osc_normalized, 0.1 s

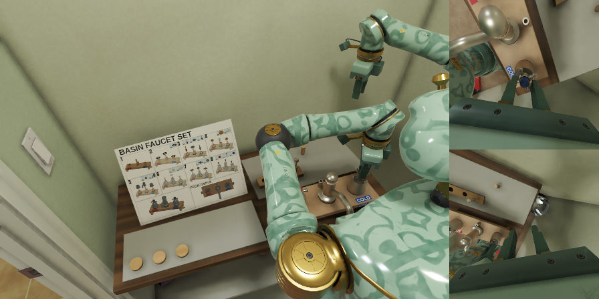R 565 -173 1141, 0 -1 -100, 59 -81 1, 32. L 361 -98 996, 0 0 -100, 82 -57 0, 28. Base. Camera -97 381 1675, 71 -9 -70, -23 -97 -10

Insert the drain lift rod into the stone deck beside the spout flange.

[-0.006, 0.001, 0.021, 0.000, 0.000, 0.000, 0.43, 0.003, 0.000, 0.019, 0.000, 0.000, 0.000, 0.49, 0.000, 0.000, 0.000]
